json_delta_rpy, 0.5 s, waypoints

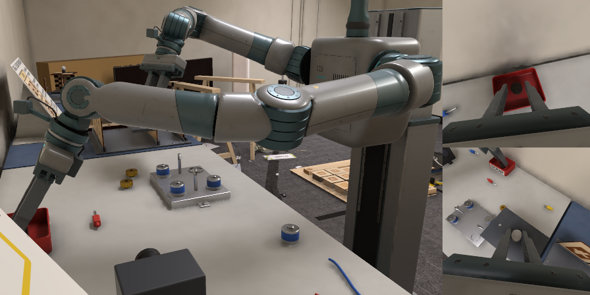R 643 -124 153, 43 26 -87, 51 -86 0, 29. L 949 211 40, 54 -2 -84, -4 -100 0, 48. Base. Camera 842 933 371, -35 -89 -29, -93 37 -1

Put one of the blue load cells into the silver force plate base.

{"right": {"position": {"x": -0.1, "y": 0.1, "z": 2.1}, "rotation": {"roll": 0.1, "pitch": -0.1, "yaw": 0.0}, "grip": 0.00}, "left": {"position": {"x": -46.5, "y": 18.5, "z": 80.0}, "rotation": {"roll": 0.3, "pitch": 0.3, "yaw": -0.2}, "grip": 0.43}, "base": {"forward": 0.3, "left": -0.3, "turn_left": 0.0}}
